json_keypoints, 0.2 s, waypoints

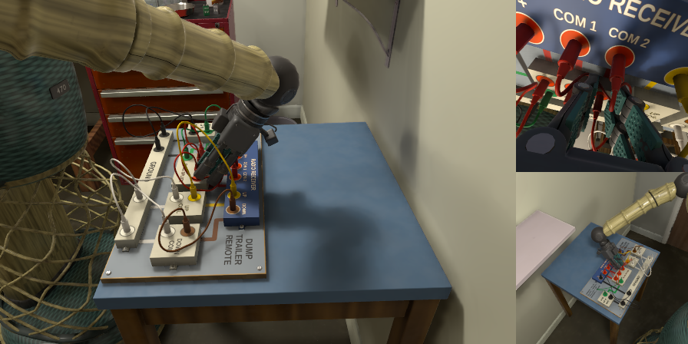R 590 -101 53, -57 -14 -81, 24 -97 0, 20. Camera 850 -690 493, -21 79 -58, 97 23 -3
{"arm": {"points": [658.7, -84.1, 150.3, 585.3, -81.1, 53.3, 594.8, -119.9, 53.1]}}

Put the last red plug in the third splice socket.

{"arm": {"points": [667.1, -81.2, 162.0, 594.1, -78.0, 64.7, 603.6, -116.8, 64.5]}}
